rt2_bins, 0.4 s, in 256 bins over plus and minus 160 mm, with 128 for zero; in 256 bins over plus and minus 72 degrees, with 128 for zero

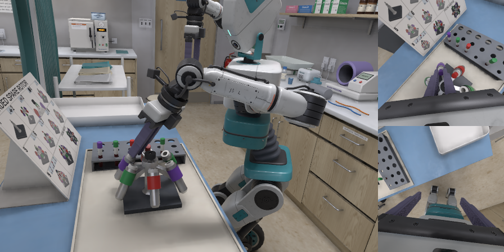R 299 57 281, 0 0 -100, 0 -100 0, 128. L 305 600 139, 52 1 -85, -18 -98 -12, 14. Base. Camera 13 1221 486, 22 -90 -37, -96 -26 6

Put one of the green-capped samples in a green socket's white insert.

0 128 128 128 128 128 128 0 127 128 133 128 128 128 205 128 128 128
